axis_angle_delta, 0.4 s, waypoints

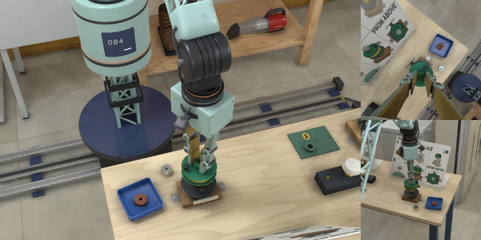R 879 84 153, 0 0 -100, -88 -48 0, 27. Camera 1510 -137 1052, -64 18 -75, 28 96 -1

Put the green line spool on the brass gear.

position: 0.0 0.0 -0.9; rotation: 0.12 -0.99 0.02 0.1; gripper: 1.9
